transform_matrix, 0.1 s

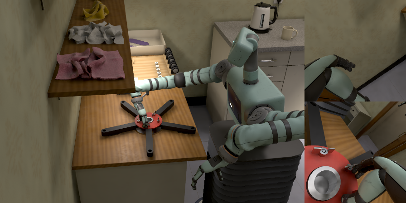R 521 -239 56, 0 -1 -100, -24 97 -1, 47, tips 11 10 104, 20 71 105, 5 68 106. L 361 469 311, 0 0 -100, -98 -18 0, 81, tips 13 10 103, 18 -89 104, 3 -90 105. Base. Camera 630 1224 1123, -9 -84 -54, -99 11 0
right matrix: -0.971 -0.238 -0.002 0.521 -0.238 0.971 -0.010 -0.239 0.004 -0.010 -1.000 0.056; gripper: 0.047; thumb: 0.011 0.010 0.104; index: 0.020 0.071 0.105; middle: 0.005 0.068 0.106
left matrix: 0.178 -0.984 -0.004 0.361 -0.984 -0.178 0.001 0.469 -0.002 0.003 -1.000 0.311; gripper: 0.081; thumb: 0.013 0.010 0.103; index: 0.018 -0.089 0.104; middle: 0.003 -0.090 0.105
base: 0.000 0.000 0.000

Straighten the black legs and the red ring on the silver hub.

right matrix: -0.942 -0.334 -0.001 0.521 -0.334 0.942 -0.011 -0.238 0.004 -0.010 -1.000 0.057; thumb: 0.012 0.010 0.104; middle: 0.005 0.068 0.105
left matrix: 0.178 -0.984 -0.003 0.361 -0.984 -0.178 0.001 0.469 -0.002 0.003 -1.000 0.311; middle: 0.003 -0.089 0.105
